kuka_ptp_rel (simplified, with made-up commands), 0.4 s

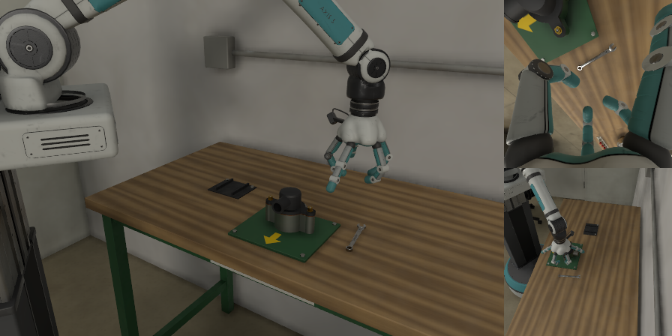R joints 7 51 82 0 47 35, 676 -80 174, 0 0 -100, 73 -68 0, 50, tips 0 -33 134, 112 -36 129, 19 26 134, -20 26 133, -113 -37 129. Torso joints 866. Base. Camera 159 -820 546, 31 88 -37, 94 -34 -1

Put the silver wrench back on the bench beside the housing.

END
